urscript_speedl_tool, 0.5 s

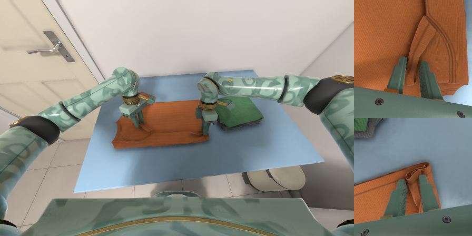R 125 476 255, 4 94 -33, 8 -33 -94, 21. L -178 476 292, 2 96 -28, -42 -25 -87, 22. Base. Head 0 56. Camera 506, 0 83 56, 100 0 0

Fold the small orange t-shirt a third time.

speedl(in_tool([-0.001, -0.024, -0.007, 0.46, 0.00, -0.01]), a=5) # right
rq_move(189) # right
speedl(in_tool([0.003, -0.025, -0.003, 0.33, -0.19, 0.00]), a=5) # left
rq_move(190) # left
set_base([0.000, 0.000, 0.000])
set_head([0.00, 0.00])
